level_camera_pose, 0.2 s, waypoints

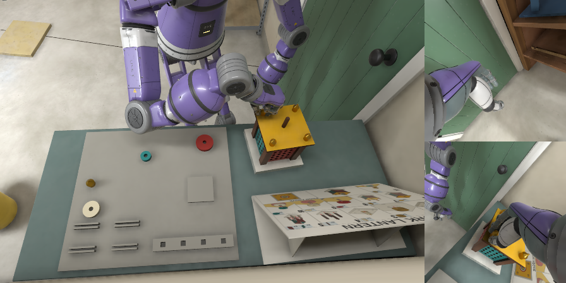R 163 585 409, 5 100 0, 97 -5 23, 8, tips 16 34 124, 24 55 126, 5 58 125, -11 43 56. L 321 1101 722, -8 100 2, -97 -8 24, 40, tips 15 -19 124, 21 -74 125, 4 -74 125, -12 -75 122. Base. Camera 1572, 2 89 46, 100 -2 0
R541646352505600500597495523008t500500500i500500500m500500500r500500500 L580775431492600502403492524040t500500500i500500500m500500500r500500500 B500500500

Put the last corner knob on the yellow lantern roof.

R541646352505600500597495523010t500498500i500502500m500501500
